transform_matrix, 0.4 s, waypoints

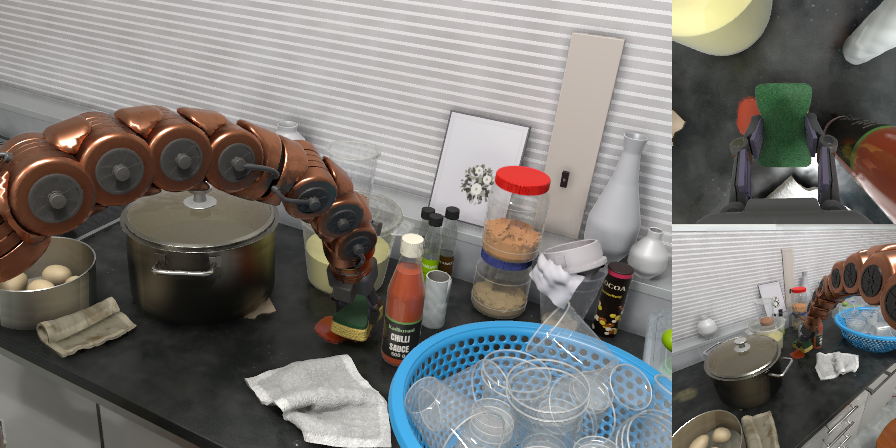R 717 342 56, 22 35 -91, 84 -54 -1, 48. Camera 452 -641 725, 19 87 -45, 98 -19 6
matrix: 0.496 0.841 0.218 0.717 0.764 -0.542 0.351 0.342 0.413 -0.008 -0.910 0.056; gripper: 0.048

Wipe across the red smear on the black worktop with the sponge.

matrix: 0.493 0.840 0.226 0.726 0.762 -0.542 0.355 0.341 0.420 -0.003 -0.907 0.046; gripper: 0.046
